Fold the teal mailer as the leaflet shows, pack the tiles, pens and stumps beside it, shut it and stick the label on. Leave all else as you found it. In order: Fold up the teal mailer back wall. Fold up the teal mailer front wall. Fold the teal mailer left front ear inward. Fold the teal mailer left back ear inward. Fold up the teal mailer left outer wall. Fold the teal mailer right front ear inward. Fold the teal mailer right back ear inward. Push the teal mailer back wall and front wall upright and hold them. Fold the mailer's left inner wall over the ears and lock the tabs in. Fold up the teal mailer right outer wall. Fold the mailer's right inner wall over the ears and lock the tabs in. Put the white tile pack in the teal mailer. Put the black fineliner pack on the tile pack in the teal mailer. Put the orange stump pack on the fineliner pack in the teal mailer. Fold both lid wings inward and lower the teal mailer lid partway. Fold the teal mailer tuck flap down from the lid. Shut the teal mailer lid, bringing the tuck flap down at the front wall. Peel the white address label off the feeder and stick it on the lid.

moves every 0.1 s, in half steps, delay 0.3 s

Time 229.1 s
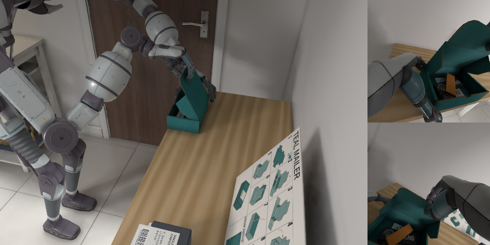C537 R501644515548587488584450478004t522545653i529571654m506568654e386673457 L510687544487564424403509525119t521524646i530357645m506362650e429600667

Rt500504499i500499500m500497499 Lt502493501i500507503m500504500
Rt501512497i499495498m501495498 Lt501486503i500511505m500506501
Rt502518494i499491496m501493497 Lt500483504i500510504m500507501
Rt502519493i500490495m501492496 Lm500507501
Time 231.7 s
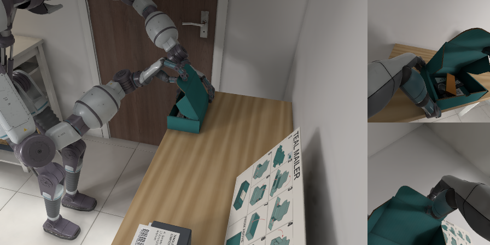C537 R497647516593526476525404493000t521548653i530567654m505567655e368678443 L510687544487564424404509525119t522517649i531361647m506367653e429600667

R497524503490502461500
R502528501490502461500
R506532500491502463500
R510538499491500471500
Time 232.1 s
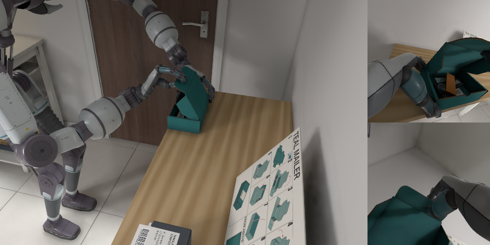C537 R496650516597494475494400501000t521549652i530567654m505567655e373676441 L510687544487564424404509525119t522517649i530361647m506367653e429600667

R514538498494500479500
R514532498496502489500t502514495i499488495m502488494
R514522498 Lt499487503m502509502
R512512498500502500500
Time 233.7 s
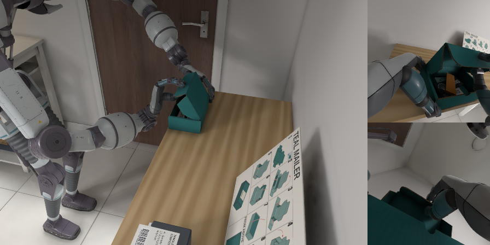C537 R497658516591465477467406509009t521545652i530574654m506574655e381673447 L510687544487564424403509524119t522515650i530360646m506366653e429600667

Ri499501500m500500499
Ri499499500
R500500500i499497500m501497500
R496496499501500502500i500496500m501496500
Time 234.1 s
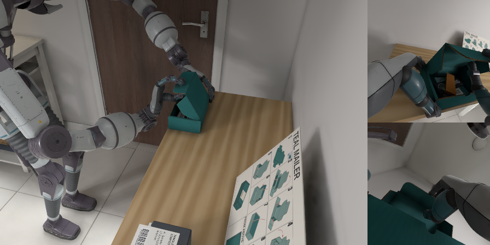C537 R498659516591466476467406509031t521535653i530587654m506587653e381673447 L510687544487564424403509524119t521515649i530360646m506366653e428601667

R488490502501500504500i500495500m500495500
R478482503502500506500m500495500
R470474503503500510500t501496500i500501500m500500501
R466470504504498513500
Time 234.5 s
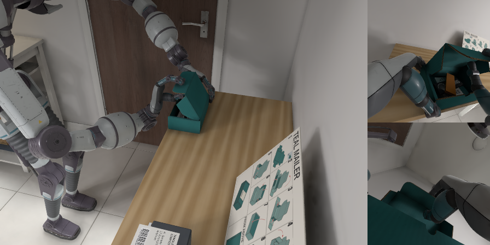C537 R497658516591467476468406509030t521535653i529584654m506585654e380674446 L510687544487564424403509524119t521515649i530360646m506366653e429601667

R464466505506496519500m500503500
R468466504506494525500t500499500
R471466502507492531500t500499500i500501500m500502500
R480466502509492535500t500497500i500503500m500503500
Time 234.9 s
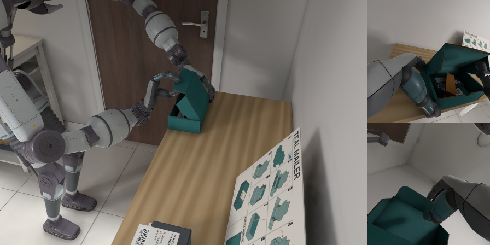C537 R492654517593474476474404507031t521532653i529584654m506583655e375675443 L510687544487564424403509524119t521515649i530360646m506366653e429600667

R486464502507494537500
R496464499507496537500t500498500
R503462497507498537500e485506507
R508462498507500537500e498506513
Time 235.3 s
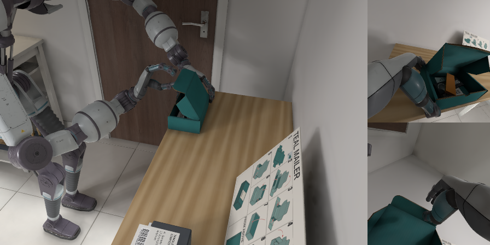C537 R486647518598499480499400500037t521529653i529586654m506587654e364678437 L510687544487564424403509524119t521515649i530360646m506366653e429600667

R510462497507500537500e508504520
R514468498507498537500e515502522
R518470497507496537500e529496518
R522480495507496537500e538490515
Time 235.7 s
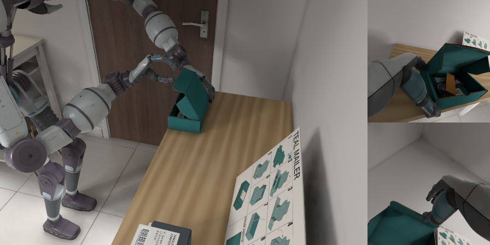C537 R487640518595527482526404495039t521528653i529587654m506588654e362679439 L510687544487564424403509525119t521515649i530360646m506366653e429600667

R525486494505494538500e547486511
R530488495505494538500e555480508
R530492495506494540500e559478509
R530494495506494540500e560474511
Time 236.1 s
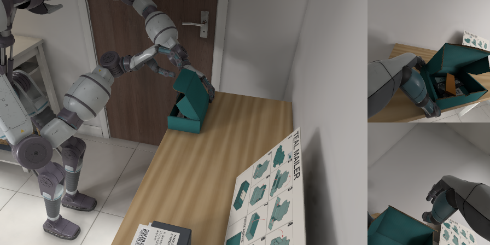C537 R490636517584552485551415491039t521528653i529588654m506588654e370677442 L510687544487564424403509525119t521515649i530360646m506366653e429600667

R529498498505494538500e559474515 Lt499489503i499510504
R527502500505494538500e560474519
R528508502505496538500e560472519
R528508504505496538500e567460507
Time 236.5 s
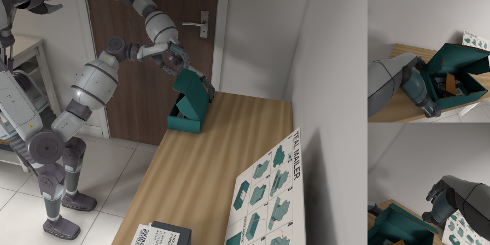C537 R496635516567574491573432491039t521528653i529588654m506588654e382672445 L510687544487564424403509525119t521515649i530360646m506366653e429600667

R526508504504496534500e567450492
R520506502502496527500e550460493
R511504501501498518500e530478501
R504500501
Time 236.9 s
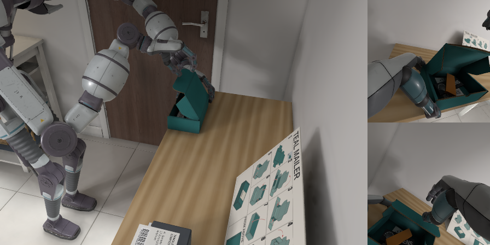C537 R501637517546589496588454491039t521528653i529588654m506588654e395664446 L510687544487564424403509525119t521517649i530361647m506367653e429600667

Li498508503
R500500500500500500500
hold
R500502500
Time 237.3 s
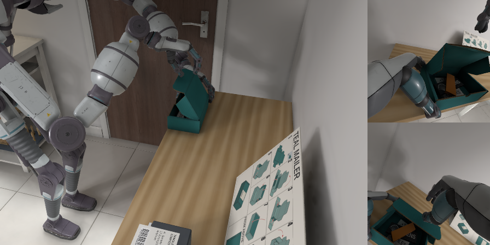C537 R502638517536593497593464492039t521528653i529588654m506588654e399661446 L510687544487564424403509525119t521517649i530361647m506367653e429600667

R500506500
R498512501
R494520500
R490528501
R486532502
R484532503
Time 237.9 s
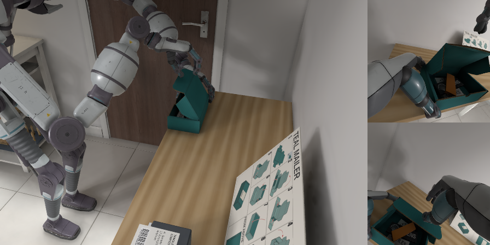C537 R502640517536593497593464492039t521528653i529588654m506588654e397663446 L510687544487564424403509525119t521517649i530361647m506367653e429600667

R481534506 Lt500487503i499508503
R479534506
R481532506
R483534505e478512490
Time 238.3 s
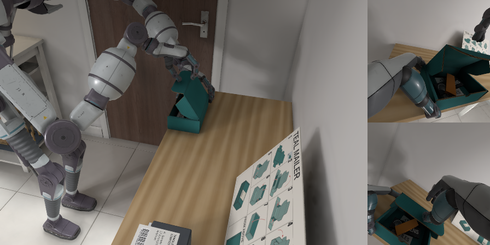C537 R499645518536593497593464492038t522529653i529588654m506588654e394665446 L510687544487564424403509525119t521517649i530361647m506367653e429600667

R485534505
R486536502
R490536503
R498534501
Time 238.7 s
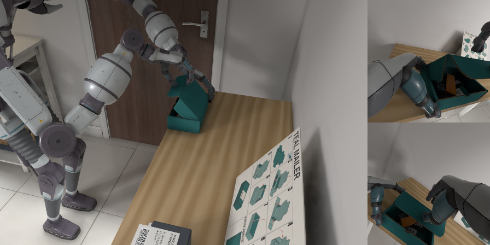C537 R495653519536593497593464492039t521528653i529588654m506588654e388669444 L510687544487564424404509525119t521517649i530361647m506367653e429600667

R511530496
R521526494
R529522493
R531518492
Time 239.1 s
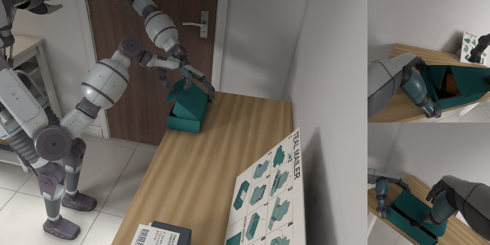C537 R493660519535594497593465492040t521527653i529588654m506588654e384671444 L510687544487564424404509525119t521517649i530361647m506367653e429600667

R525514494t500503500
R519510494t500505499
R511506496t500506499
Rt500507499
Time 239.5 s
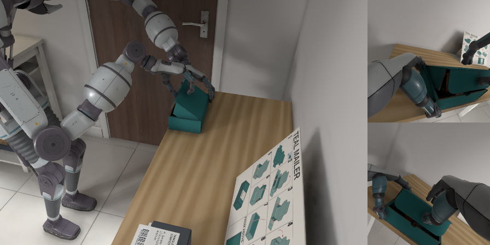C537 R498663518535594497593465492043t521524654i529588654m506588654e384671444 L510687544487564424403509524119t522516649i530361647m506367653e429601667

Rt501507500
Rt501507500 Lt496488502
Rt501508500
R504504501
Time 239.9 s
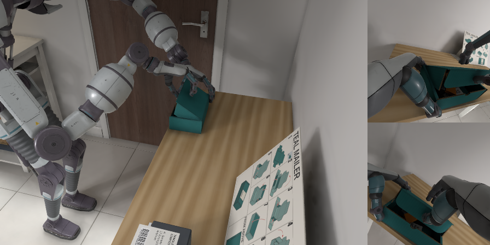C537 R500664518535594497593465492042t521525653i529588654m506588654e385671444 L510686544488564424403509524119t523516650i529361647m506367653e429601667

Rt501507499
Rt501507499
hold
R504506499 Lt495489502i500510504m501511502
